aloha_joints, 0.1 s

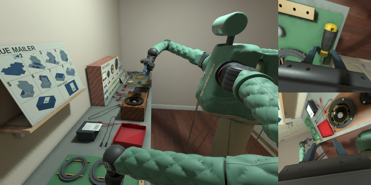R joints 109 54 -102 135 -88 44 -77, 589 -49 1156, 23 62 -75, -26 -70 -66, 56. L joints 95 82 -117 105 -95 68 -154, 623 628 834, 0 0 -100, -4 100 0, 52. Torso joints 695. Base. Camera 495 952 1443, 13 -91 -40, -99 -14 1
[1.650, 1.436, -2.038, 1.825, -1.664, 1.189, -2.695, 0.47, 1.908, 0.951, -1.775, 2.351, -1.542, 0.774, -1.342, 0.51, 0.695, 0.000, 0.000, 0.000]

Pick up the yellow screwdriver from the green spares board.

[1.678, 1.428, -2.087, 1.819, -1.664, 1.165, -2.692, 0.47, 1.910, 0.951, -1.774, 2.351, -1.539, 0.775, -1.343, 0.51, 0.693, 0.000, 0.000, 0.000]
